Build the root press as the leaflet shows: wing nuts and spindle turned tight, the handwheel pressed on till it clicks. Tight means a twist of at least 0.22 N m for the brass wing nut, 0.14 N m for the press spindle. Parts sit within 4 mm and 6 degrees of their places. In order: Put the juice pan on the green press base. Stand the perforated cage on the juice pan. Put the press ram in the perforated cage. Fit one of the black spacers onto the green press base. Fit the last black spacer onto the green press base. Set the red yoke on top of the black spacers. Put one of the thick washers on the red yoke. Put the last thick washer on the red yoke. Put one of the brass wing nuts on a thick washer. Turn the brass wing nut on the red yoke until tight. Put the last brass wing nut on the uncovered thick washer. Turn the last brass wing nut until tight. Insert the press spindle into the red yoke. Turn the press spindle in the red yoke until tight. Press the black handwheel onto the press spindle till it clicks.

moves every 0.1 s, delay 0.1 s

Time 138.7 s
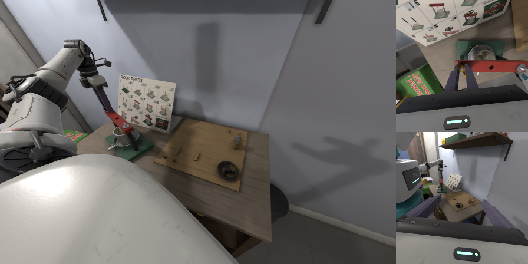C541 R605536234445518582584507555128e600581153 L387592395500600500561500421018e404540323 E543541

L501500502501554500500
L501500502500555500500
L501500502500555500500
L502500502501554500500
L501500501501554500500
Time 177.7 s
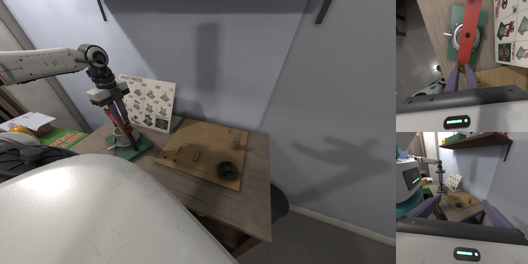C541 R605536234445518582584507555128e600581153 L422591363500600500560500580018e385522297 E543541

L499500501500554500500
L500500501500554500500e499506501
L500500501500554500500
L500500501500554500500
L500500501500554500500
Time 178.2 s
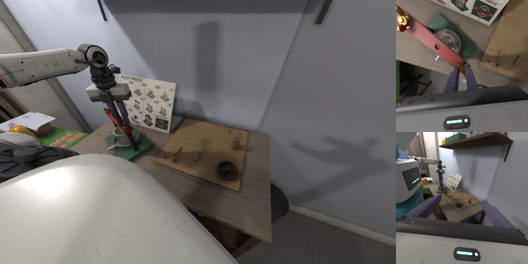C541 R605536234445518582584507555128e600581153 L422591363500600500598500480018e385524297 E543541

L500500501500554500500e499504500
L500500501500554500500
L500500501500554500500
L500500501500554500500e499505500
L501500501500553500500
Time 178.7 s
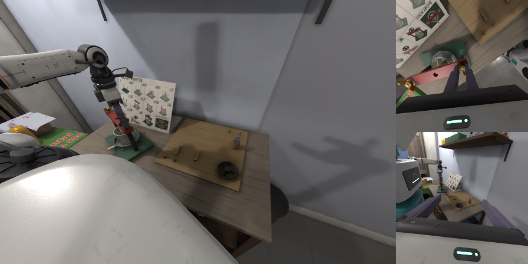C541 R605537234445518582584507555128e600581153 L421591363500600500542500409018e385526297 E543541

L501500501500553500500
L501500501500554500500
L501500501500554500500e500503501
L501500501500554500500
L501500500500554500500
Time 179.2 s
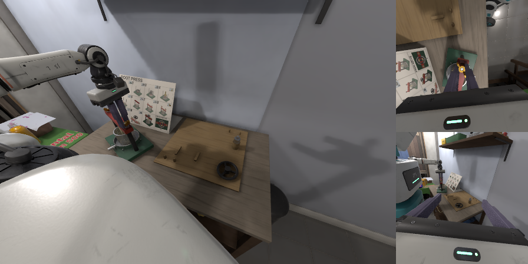C541 R605536234445518582584507555128e600581153 L422591363500600500444500417018e385527297 E543541

L501500500500554500500e499505500
L500500500500554500500
L500500500500554500500
L500500500500552500500
L500500500500545500500
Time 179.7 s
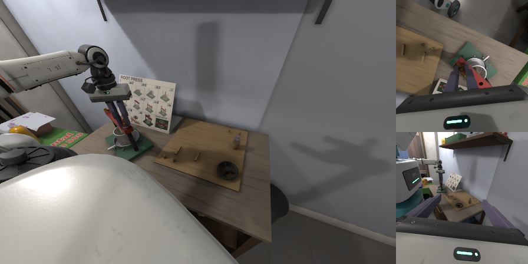C541 R605537234445518582584507555128e600581153 L422592363500600500401500513018e384528297 E543541

L500500500500534500540
L500500500500519500540
L500500500500506500540e500504501
L500500500500500500535
hold
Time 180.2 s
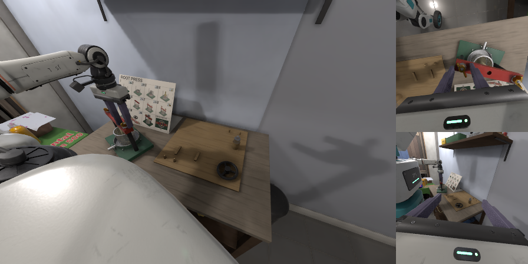C541 R605536234445518582584507555128e600581153 L422591363500600500407500536058e384529298 E543541

hold
hold
hold
hold
hold
L500500500500486500500
